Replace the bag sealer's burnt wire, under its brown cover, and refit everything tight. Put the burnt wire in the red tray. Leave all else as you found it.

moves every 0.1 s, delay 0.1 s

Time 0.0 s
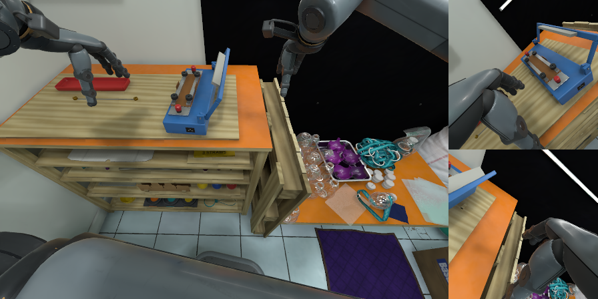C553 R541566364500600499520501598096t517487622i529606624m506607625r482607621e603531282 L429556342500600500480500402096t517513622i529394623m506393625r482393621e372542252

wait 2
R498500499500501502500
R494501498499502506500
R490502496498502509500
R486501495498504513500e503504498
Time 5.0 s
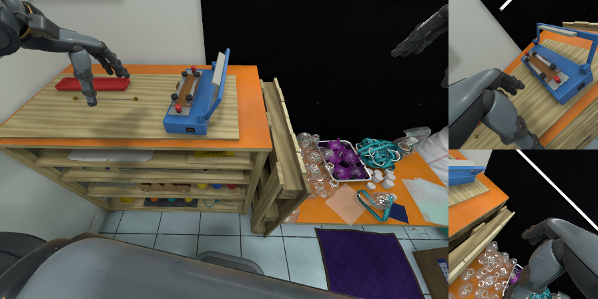C553 R595538333500600501493499600096t517487622i529606623m506607625r482607621e625535235 L429556342500600500480500402096t517513622i529394623m506393625r482393621e372542252

hold
hold
hold
B500500505
B500500514
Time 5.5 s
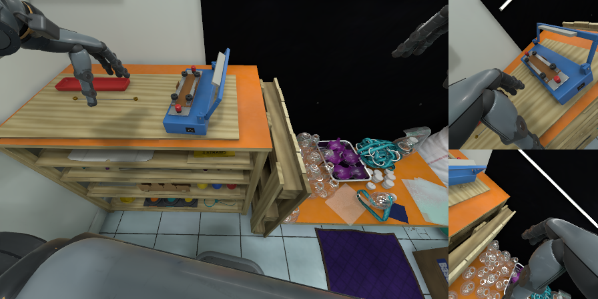C553 R595539333500600500493500600096t517487622i529606623m506607625r482607621e625535235 L429556342500600500480500402096t517513622i529394623m506393625r482393621e372542252

B500500527
R499499501 L498500500 B500500538
R498499501 B500500547
R498500501 B500500555
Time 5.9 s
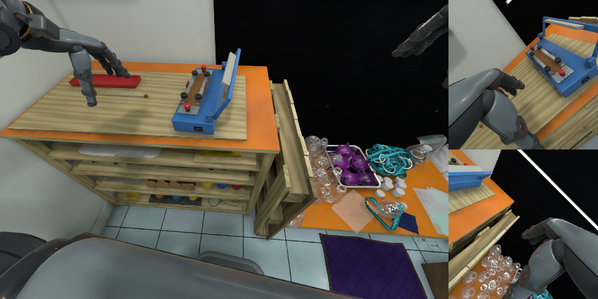C553 R595538333500600500493500600096t517487622i529606623m506607625r482607621e624535238 L429556342500600500480500402096t517513622i529394623m506393625r482393621e371543249

L500500499 B500500563
R499500500 B500500569
L499500499 B500500573
B500500576
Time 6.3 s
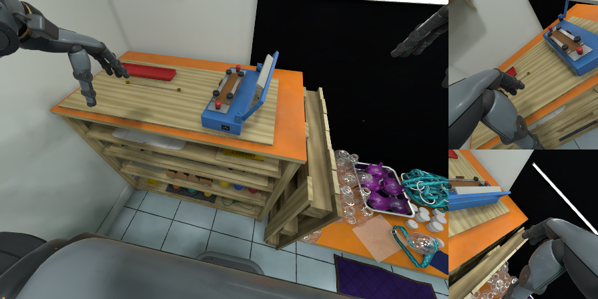C553 R595539333500600500493500600096t517487622i529606623m506607625r482607621e624535240 L429556342500600500480500402096t517513622i529394623m506393625r482393621e371543248

B500500579
B500500579
B500500578
B500500575
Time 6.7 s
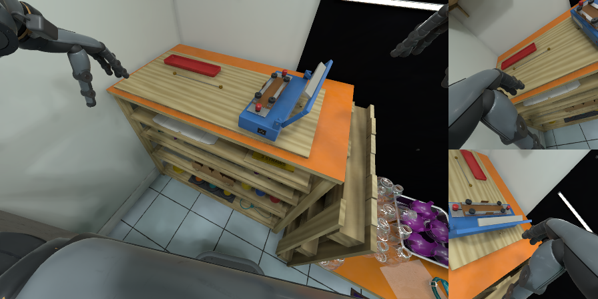C553 R595539333500600500493500600096t517487622i529606623m506607625r482607621e625535236 L428556342500600500480500402096t517513622i529394623m506393625r482393621e372543251

B500500569
B500500563
B500500555
B500500546
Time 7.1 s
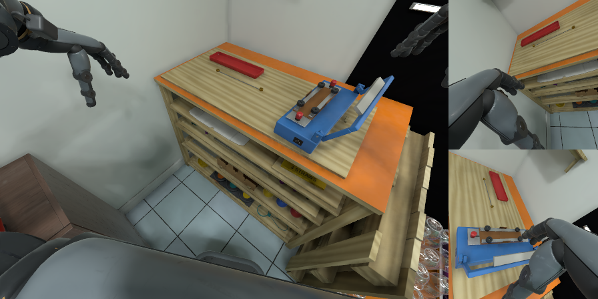C553 R595539333500600500493500600096t517487622i529606623m506607625r482607621e625535238 L428556342500600500480500402096t517513622i529394623m506393625r482393621e371543249

B500500538
R501500499 L501500500 B500500527
R502500499 B500500516
R502500499 L502499501 B501500505
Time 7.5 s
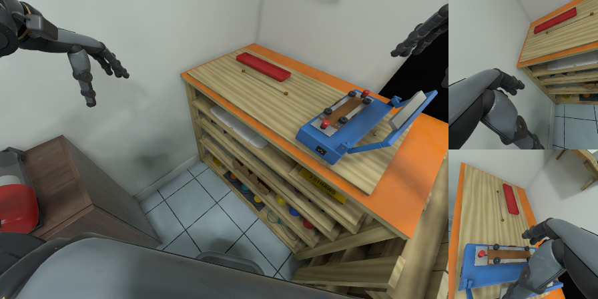C553 R595538333501600500493500600096t517487622i529606623m506607625r482607621e625535236 L429556342500600500480500402096t517513622i529394623m506393625r482393621e372543251

B508500500
B521500499
B535500500
B546500500
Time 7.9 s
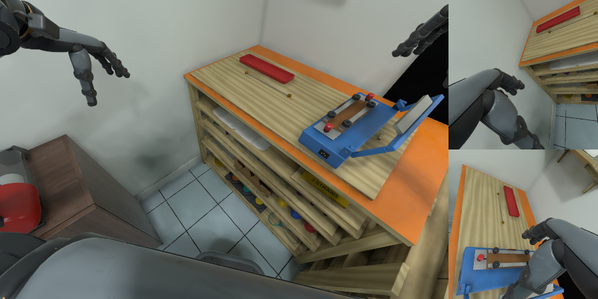C553 R595538333500600501493499600096t517487622i529606623m506607625r482607621e626535239 L429555342500600501480501402096t517513622i529394623m506393625r482393621e372543256

B554500501
B560500501
L500500499 B561500501
B558500501
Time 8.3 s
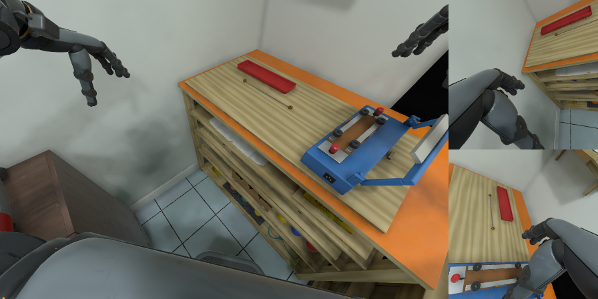C553 R595539333500600500493500600096t517487622i529606623m506607625r482607621e626535239 L429556342500600500480500402096t517513622i529394623m506393625r482393621e372543255

B553500501
B544500501
B533500500
B520500500
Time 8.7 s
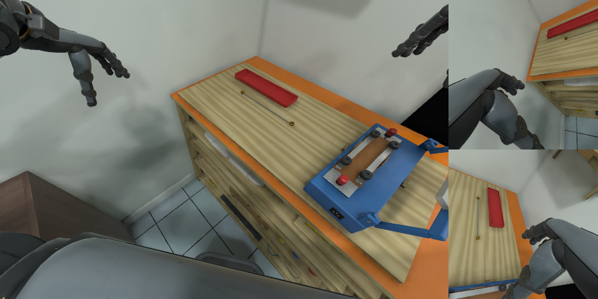C554 R595539333500600500493500600096t517487622i529606623m506607625r482607621e625535236 L429556342500600500480500402096t517513622i529394623m506393625r482393621e372542252

B507500498
B500500491
B499500479
L501499500 B499500464
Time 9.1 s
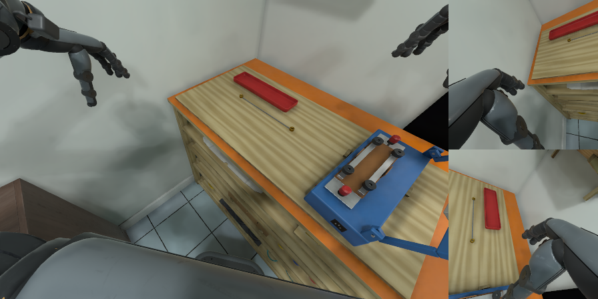C553 R595538333500600500493500600096t517487622i529606623m506607625r482607621e625535234 L429556342500600500480500402096t517513622i529394623m506393625r482393621e372543253

R503501501 L503501503 B500500451
B500500441
R502500499 B500500435
B500500430
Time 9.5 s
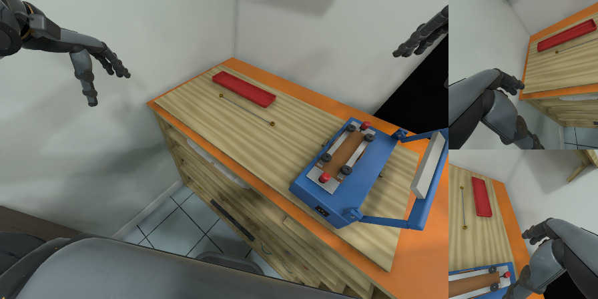C554 R595539333500600500493500600096t517487622i529606623m506607625r482607621e625535231 L429556342500600500480500402096t517513622i529394623m506393625r482393621e372542254

R500499498500501500500 L500499499 B500500426
B500500424
B500500425
B500500430
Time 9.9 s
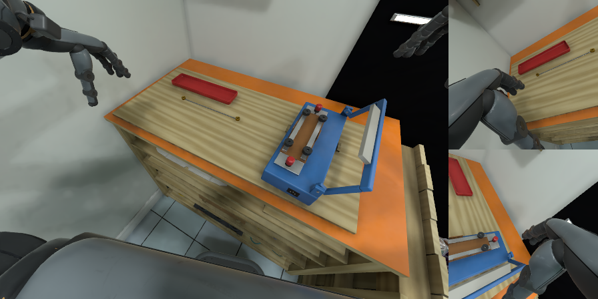C553 R595538333500600500494500600096t517487622i529606623m506607625r482607621e625535235 L429556342500600500480500402096t517513622i529394623m506393625r482393621e372542252

B500500437
B500500445
B500500455
R499500501 L499500500 B500500468
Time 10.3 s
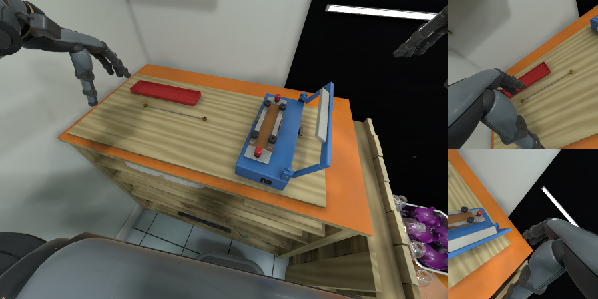C553 R595538333500600500494500600096t517487622i529606623m506607625r482607621e625535233 L429556342500600500480500402096t517513622i529394623m506393625r482393621e372542254

R498500501 B500500481
R498500501 L498500500
R498500501500499500500 L498500499
hold
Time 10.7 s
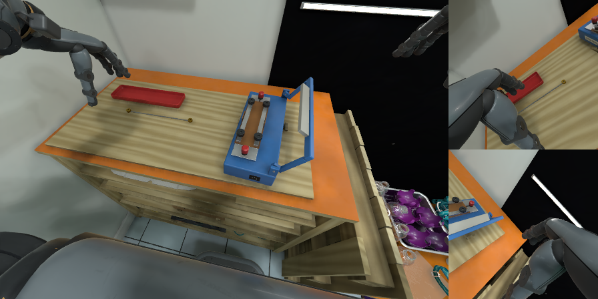C553 R595539333500600500494500600096t517487622i529606623m506607625r482607621e625535236 L429556342500600500480500402096t517513622i529394623m506393625r482393621e371542252

hold
hold
hold
hold
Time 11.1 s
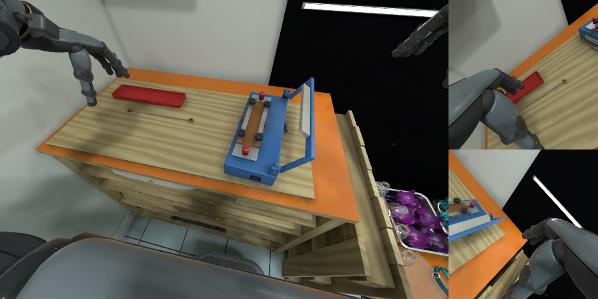C553 R595539333500600500493500600096t517487622i529606623m506607625r482607621e625535235 L429556342500600500480500402096t517513622i529394623m506393625r482393621e372543252

Lr501511501
Lr504542495
Lr505563468
Lr504551450
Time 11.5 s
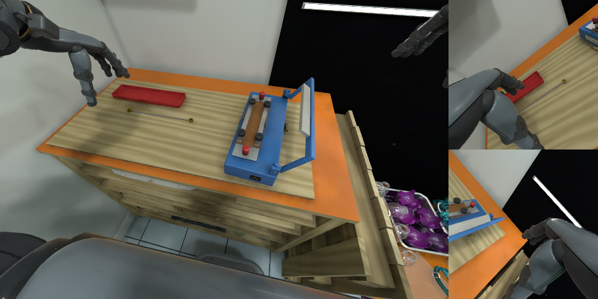C553 R595539333500600500493500600096t517487622i529606623m506607625r482607621e625535236 L429556342500600500480500402096t517513622i529394623m506393625r484410622e372543252

Lr501523457
Lr500504479
Lr500501493
Lr500500495
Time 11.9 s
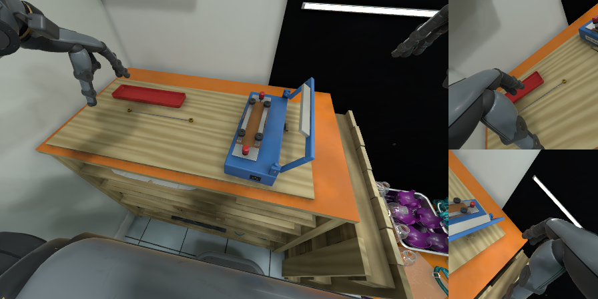C553 R595539333500600500493500600096t517487622i529606623m506607625r482607621e625535236 L429556342500600500480500402096t517513622i529394623m506393625r487460571e372543252

Lr500499496e500503502
Le500510506
Le500515509
Le501515511
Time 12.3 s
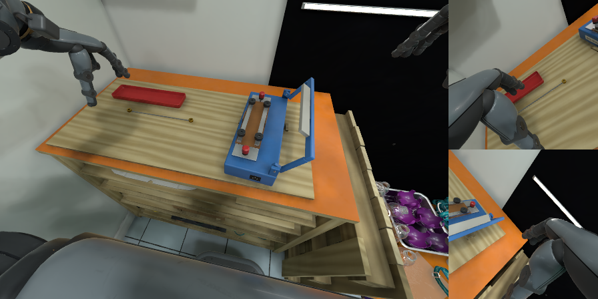C553 R595538333500600500493500600096t517487622i529606623m506607625r482607621e625535236 L429556342500600500480500402096t517513622i529394623m506393625r487460567e372546254

Le502517510
Le502518511
L501500500t500498501i500501501m500502500e502518511
L506502500500506500500t500493502i499507501m500507500e502510508
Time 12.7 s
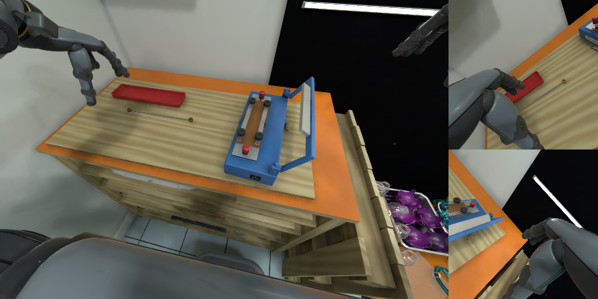C553 R595538333500600500493500600096t517487622i529606623m506607625r482607621e625535236 L429555342500600500480500402096t517513622i529394623m506393625r487460567e372552257

L513505499500514500500t500489502i499511501m500512500e502505506
L524508499500524500500t500489501i499514501m500512500
L534511499500533500500t500488500i499512500m500512500
L540513499500539500500t500490500i499511500m500512500
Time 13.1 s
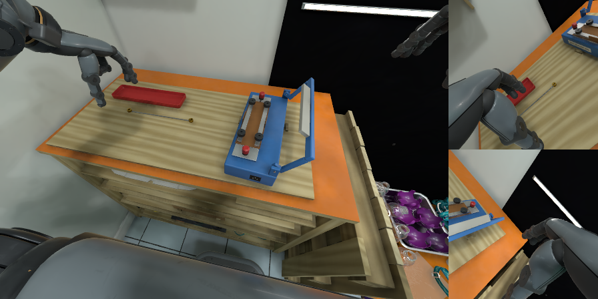C553 R595539333500600500493500600096t517487622i529606623m506607625r482607621e625535235 L437559341500600500454500411077t517501624i528408625m506406625r487460567e373555262

L543514499500542500500t500490500i499511500m500512500
L538513498501537499500t500488500i499511500m500512500
L532510499501531499500t500490500i499511500m500512500
L528509499500528499500t500491500m500511500e507468516
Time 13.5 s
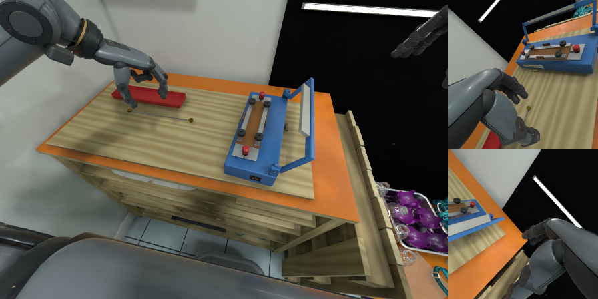C553 R595539333500600500493500600096t517487622i529606623m506607625r482607621e625535235 L452564341499600500416500445053t517489624i527420625m506419625r487460567e374549268

L526509499500527499500t500491500i499506500m500505500e509481522
L526508499500526499500t500501500i500502500m500501500e512514534
L528509500500527499500t500490497i499508498m500506498r500500499e518532543
L531511500500530500500t500497500i500502500m500502500r500500501
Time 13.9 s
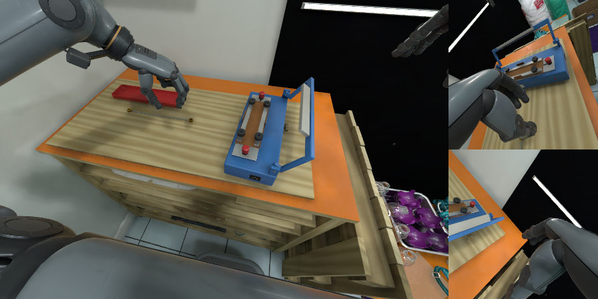C553 R595538333500600500493500600096t517487622i529606623m506607625r482607621e625535236 L465568340500600500401500489036t517481624i526429625m506428625r487460567e381548285

L537513499500536500500t501487498i500506499m500505499r500500499
L542514498500541500500t500502501i500498501m500498501r500500501e543522551
L545514498500543500500t500502500e550515548
L545514498500543500500t499504501m500498501
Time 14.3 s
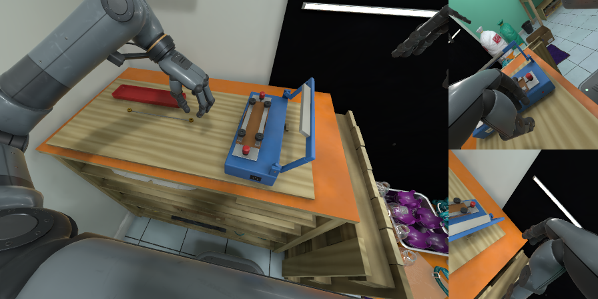C553 R595538333500600500493500600096t517487622i529606623m506607625r482607621e625535235 L480573340500600500407500537022t518472623i525434624m506433624r487460566e394556301

L545515497500543499500e560507538
L543515497500543499500i500499500e555489531
L541513497501541500500e551473525
L535510498501535500500e546470518
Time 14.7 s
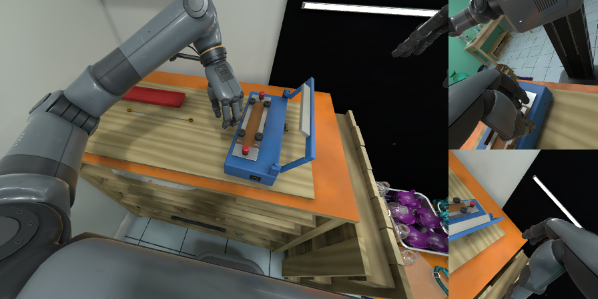C553 R595538333500600500493500600096t517487622i529606623m506607625r482607621e625535235 L499580339500600499450501586029t517476624i526431625m506430625r487460567e419557318

L526508498501525499500e536477511
L515505499501515499500e521486505
L505502500e510493502
L500500500500501500500
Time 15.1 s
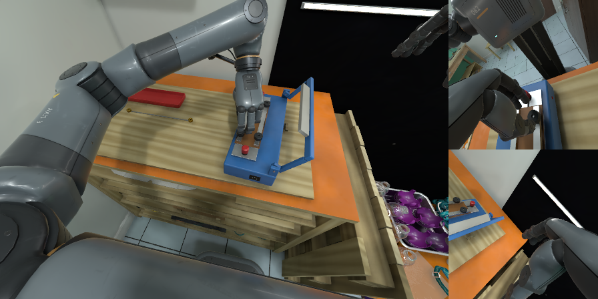C553 R595539333500600500493500600096t517487622i529606623m506607625r482607621e625535235 L511584338500600500489500599029t517476624i526430625m506430625r487460567e435547324

L499500500
hold
L500502500
L499507500
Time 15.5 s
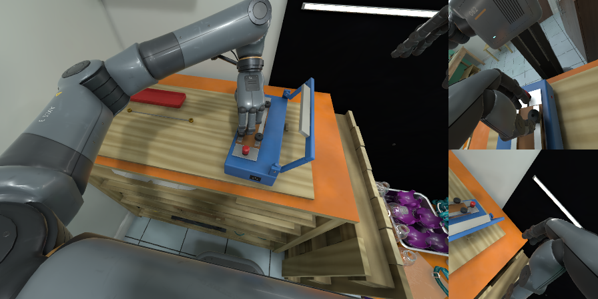C553 R595539333500600500493500600096t517487622i529606623m506607625r482607621e625535235 L511584338500600500489500599029t517476624i526430625m506430625r487460567e435548324

L497511500
L498512499
L499511499
L500510500
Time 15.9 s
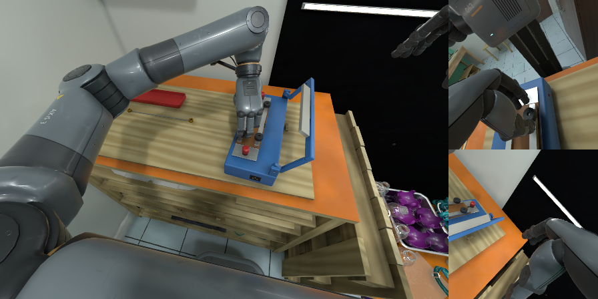C553 R595539333500600500493500600096t517487622i529606623m506607625r482607621e625535235 L510588338500600500489500599029t517476624i526430625m506430625r487460567e434550324

L500509500
hold
hold
hold
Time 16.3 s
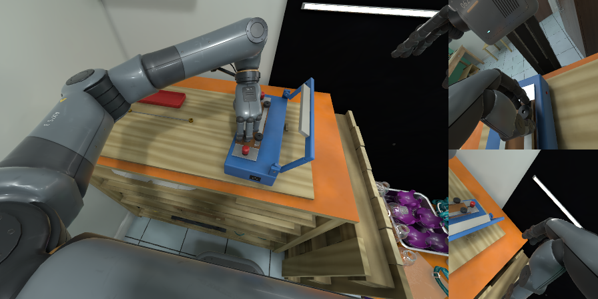C553 R595539333500600500493500600096t517487622i529606623m506607625r482607621e625535235 L510591338500600500489500599029t517476624i526431625m506430625r487460567e434551324

Lt500495500i500505500m500505500
Lt500494500i499506500m500506500
Li499506500m500506500
Lt500495500i499506500m500506500
Lt500500499i500501500m500506500
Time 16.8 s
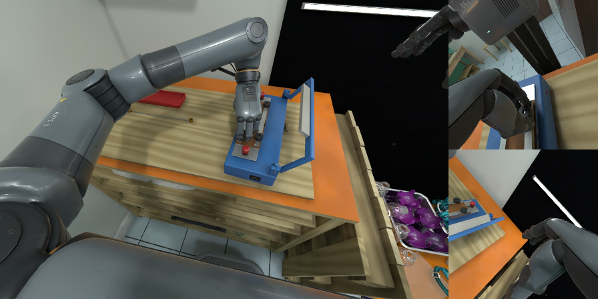C553 R595539333500600500493500600096t517487622i529606623m506607625r482607621e625535235 L510591338500600500489500599019t517472624i525435625m506436625r487460567e434551324

Lt501495499i500504499m500503499r500500499
Lt502480493i499511496m500508495r500500497
Lt503471489i499515494m500512493
L500500501500493500500r500500497
L500499500500476500500t504472489i499515495m500513494r500500497
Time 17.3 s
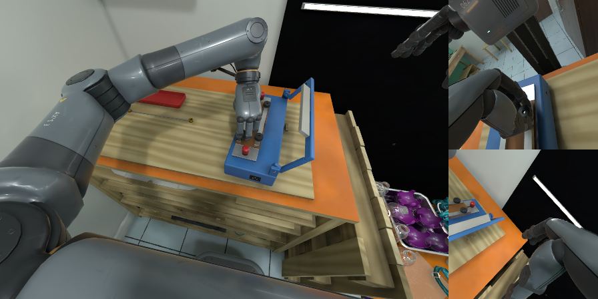C553 R595539333500600500493500600096t517487622i529606623m506607625r482607621e625535235 L510592338500600500488500599015t516469623i525438624m506439624r487460565e433551323

L500499500500461500500t504471489i499516495m500514494r500500497e466498492
L500499500500452500500t504469487i499517494m500515493r500500497
L500499500500447500500t505467485i499518493m500516492r500500497
L500499500500445499500t506464483i498520492m500518491e454491479
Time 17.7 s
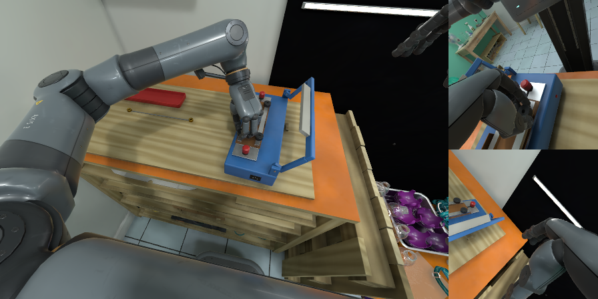C553 R595538333500600500493500600096t517487622i529606623m506607625r482607621e625535236 L510591338499600500433500574014t516468623i525437625m506438624r487460561e416550318

L500499500501447499500r500499497
L500499500501450500500t505465483
L500499501500452500500
L501499501500454499500r500499499
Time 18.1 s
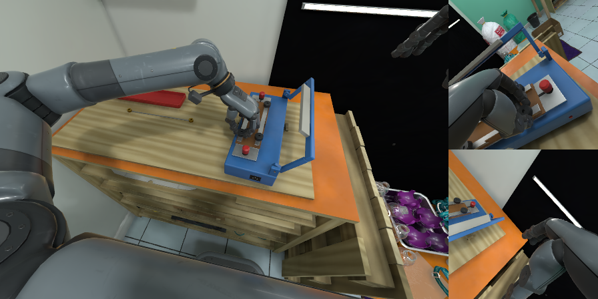C553 R595539333500600500493500600096t517487622i529606623m506607625r482607621e625535236 L510591338499600500401499514014t516468623i525437625m506439624r487459558e404546312

Re500500500 L501499501501454500500e492507494
L501500501500453500500e502527501
L501500501500448500500
L501499501500445500500
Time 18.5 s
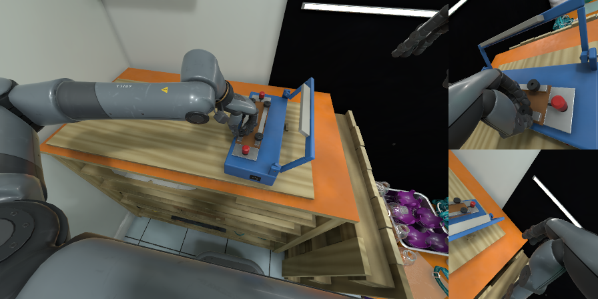C553 R595538333500600500493500600096t517487622i529606623m506607625r482607621e625535236 L511591338500600499421499439014t516468623i525437625m506439624r487458557e403551310

L501499501501445500500
L501499501501446500500e542503523
L501500501500446501500e548492523
Re500500500 L501500501499446501500e551473521
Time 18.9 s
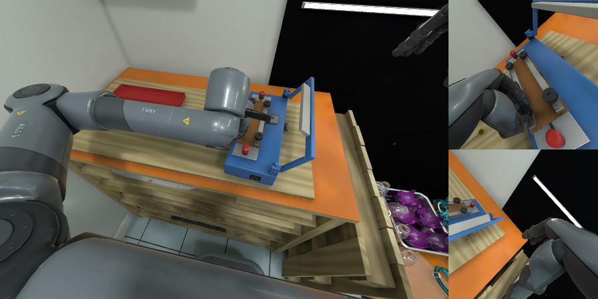C553 R595539333500600500493500600096t517487622i529606623m506607625r482607621e625535235 L511592338501600499491499400014t516468623i525438625m506439624r487458557e420553319

Re500503501 L501499501499445501500e549459516
L500499501500449501500e546458509
L500499501500453501500e540459503
L500499501500467501500e527471500
